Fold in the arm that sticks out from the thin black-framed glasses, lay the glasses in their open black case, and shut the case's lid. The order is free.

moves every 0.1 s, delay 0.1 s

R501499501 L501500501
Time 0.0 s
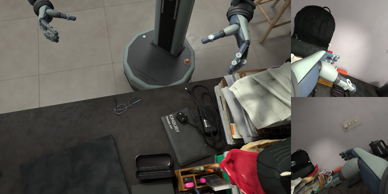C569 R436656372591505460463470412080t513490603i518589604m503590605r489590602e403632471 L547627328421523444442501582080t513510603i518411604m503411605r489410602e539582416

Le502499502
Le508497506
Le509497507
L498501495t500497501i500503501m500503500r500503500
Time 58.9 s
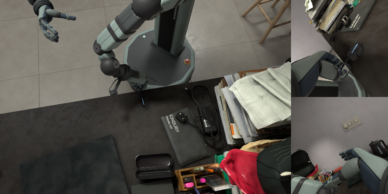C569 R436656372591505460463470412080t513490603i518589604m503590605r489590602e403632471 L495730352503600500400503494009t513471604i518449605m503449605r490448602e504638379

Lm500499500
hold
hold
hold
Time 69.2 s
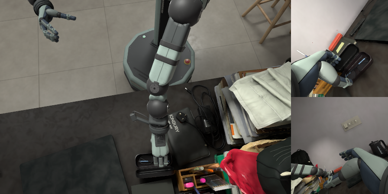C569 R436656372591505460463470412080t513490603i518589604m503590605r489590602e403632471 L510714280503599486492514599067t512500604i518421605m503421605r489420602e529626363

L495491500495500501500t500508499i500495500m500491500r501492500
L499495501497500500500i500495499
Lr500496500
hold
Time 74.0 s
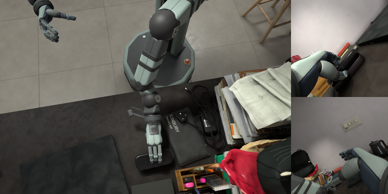C569 R436656372591505460463470412080t513490603i518589604m503590605r489590602e403632471 L507726282505582443493557582034t514473604i517423606m504431605r490415602e516645366

L501500501t499521502i501499499m500498501r500512499
Lt499519500i500494499m500496500r500505499
Lt500514500i500490500m500492500r500494500
Lt500509500m500493500
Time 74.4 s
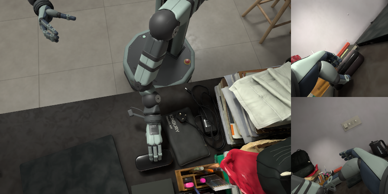C569 R436656372591505460463470412080t513490603i518589604m503590605r489590602e403632471 L507726282505582443493557582049t513491605i518429605m504428605r490428602e516645366

Li500496500r500496500
L501495502
L502483506498500500500t500504500i500497500m500496500r500496500
L502471513495500500500t500507500i500493500m500493500r500493500
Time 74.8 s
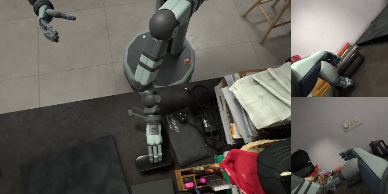C569 R436656372591505460463471412080t513490603i518589604m503590605r489590602e403632471 L507725282505582443493557582065t513500605i518422606m504422605r490421602e516645366

L501464520492500499500t500509499i500491499m500490500r500493500
L500462526489499499500t500507499i500493499m500492500r500493500
L498464530487499499500t500504499r500495500
L498469530487500499500
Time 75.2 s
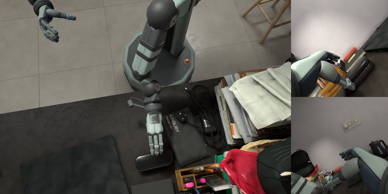C569 R436656372591505460463470412080t513490603i518589604m503590605r489590602e403632471 L508712289506575435494566575080t513509604i518412605m503412606r490413602e514636370

L498477524490500499500
L500485516493500499500
L501493508
hold
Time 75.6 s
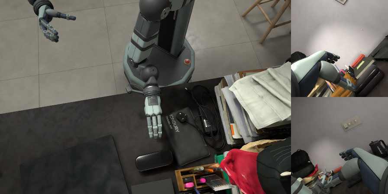C569 R436656372591505460463470412080t513490603i518589604m503590605r489590602e403632471 L506701299507565424495576565080t513510603i518413605m503410606r490410602e509634375

hold
hold
hold
hold
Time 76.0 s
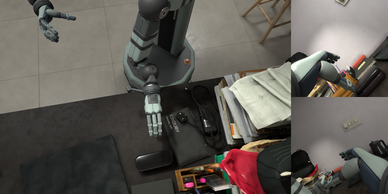C569 R436656372591505460463471412080t513490603i518589604m503590605r489590602e403632471 L506701299507564424495577564080t513510603i518413605m503410606r490410602e508634375

hold
hold
hold
hold
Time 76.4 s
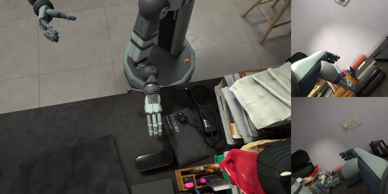C569 R436656372591505460463470412080t513490603i518589604m503590605r489590602e403632471 L506701299507564424495577564080t513510603i518413605m503410606r490410602e508634375

done
